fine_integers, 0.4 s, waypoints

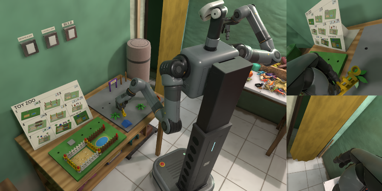R 359 -451 486, 0 -1 -100, 92 -39 0, 96, tips 17 -13 122, 29 106 123, 6 107 125, -18 107 121. L 316 399 137, 0 -2 -100, -24 -97 2, 0, tips 17 -39 123, 24 -54 125, 6 -53 124, -13 -42 57. Base. Camera -659 782 1107, 67 -38 -64, -47 -88 3
35932,-45110,48553,26118,17355,-61,9600,1689,-1271,12194,2906,10597,12349,560,10700,12461,-1797,10679,12108,31627,39863,13672,31003,-3702,86,0,1662,-3868,12268,2413,-5428,12462,560,-5304,12429,-1347,-4207,5704,0,0,0

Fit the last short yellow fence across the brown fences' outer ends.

35952,-45126,48504,26119,17356,-68,9600,1682,-1267,12195,2905,10593,12350,560,10697,12462,-1797,10676,12109,23713,50761,13713,30985,3891,37,0,1958,-6148,11236,2315,-4145,11923,560,-4158,11825,-1324,-4128,5748,0,9,-2
